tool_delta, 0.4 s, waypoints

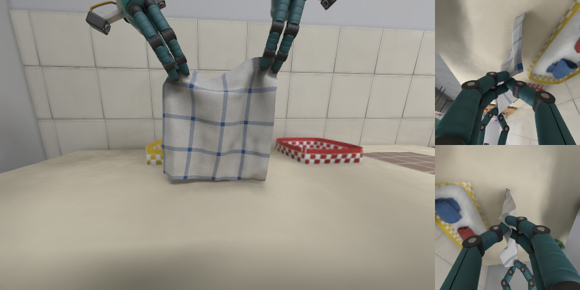R 100 -94 300, -22 98 0, -6 -1 -100, 0, tips 0 -5 146, 12 4 147, -12 3 147. L -73 -77 292, 51 86 5, -20 6 98, 0, tips 0 5 143, 12 -5 145, -12 -4 145. Base. Head -3 12. Camera 934, 0 21 98, 100 0 0

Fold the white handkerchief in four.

R504454503500502499500t500521489i500483492m500484492 L493545510499501498500t500483491i500513494m500514493 B500500500
